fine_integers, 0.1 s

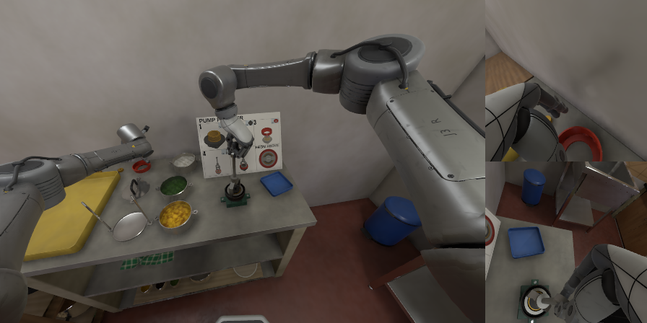R 594 21 258, 13 31 -94, -37 -86 -34, 0, tips 17 39 134, 18 57 133, 7 47 76, -11 43 67. L 809 538 66, 23 -5 -97, -20 -98 0, 101, tips 9 8 134, 26 -109 136, 6 -111 135, -11 -43 72. Base. Camera 141 1 605, 76 -2 -65, -2 -100 0
59392,2148,25781,-27425,5619,-935,0,1663,3865,13368,1800,5747,13322,722,4690,7559,-1072,4340,6679,80921,53752,6556,30788,-3116,3738,10148,904,795,13364,2563,-10869,13606,647,-11076,13529,-1098,-4329,7158,0,0,0

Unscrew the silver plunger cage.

59564,2097,25794,-27932,-712,68,0,1963,6865,12067,2200,3647,12322,721,4684,7323,-1072,4340,6378,80979,53729,6518,30790,-3118,3730,10186,875,805,13403,2580,-11036,13588,649,-11063,13530,-1082,-4315,7223,13,5,-1
